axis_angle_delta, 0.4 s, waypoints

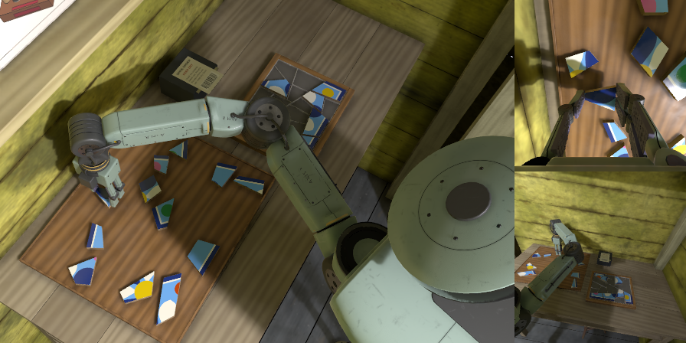R 781 233 50, 0 0 -100, -94 -35 0, 50. Base. Camera 172 477 1267, 29 -39 -87, -70 -71 9

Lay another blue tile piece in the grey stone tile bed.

position: -2.4 -15.0 2.2; rotation: -0.01 0.01 1.00 22.6; gripper: 4.5
base: 0.0 0.0 0.0
